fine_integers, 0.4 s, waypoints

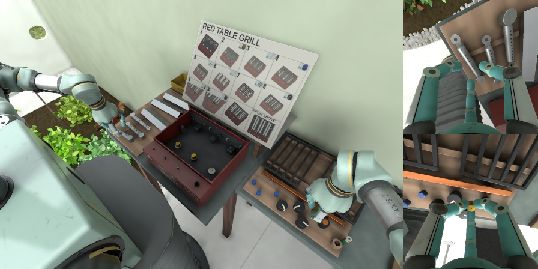R 509 -365 49, 0 0 -100, -33 -94 0, 11, tips 0 -12 146, 12 7 146, -12 7 146. L 304 396 55, 12 1 -99, 99 12 12, 38, tips 0 27 147, 23 -13 146, -23 -13 146. Base. Camera 147 -286 676, 44 47 -77, 67 -74 -7
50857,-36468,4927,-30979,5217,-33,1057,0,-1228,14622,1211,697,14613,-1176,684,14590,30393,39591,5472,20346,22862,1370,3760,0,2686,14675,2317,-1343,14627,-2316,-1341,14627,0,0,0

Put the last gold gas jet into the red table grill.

49198,-30163,8732,-31295,-2650,-22,0,0,-74,14010,-381,-240,13685,321,-152,13685,30353,39605,5426,20508,22695,1390,3765,0,2709,14624,2343,-1370,14638,-2343,-1368,14638,23,16,-1
